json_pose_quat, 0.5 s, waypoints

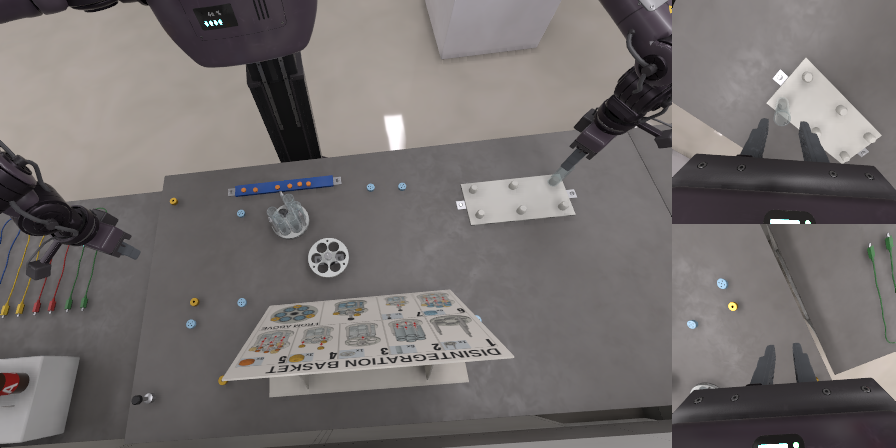R 421 -337 157, 0 0 -100, -44 -90 0, 23. L 358 659 114, 0 -1 -100, 53 -85 0, 40. Base. Camera 716 123 790, -40 -2 -92, 14 99 -9
{"right": {"position": [0.421, -0.337, 0.157], "rotation": [0.000, 0.974, -0.227, -0.001], "gripper": 0.023}, "left": {"position": [0.358, 0.659, 0.114], "rotation": [0.002, 0.961, 0.278, -0.003], "gripper": 0.040}, "base": [0.000, 0.000, 0.000]}

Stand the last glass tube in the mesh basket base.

{"left": {"position": [0.358, 0.665, 0.114], "rotation": [-0.001, 0.960, 0.280, 0.001]}}
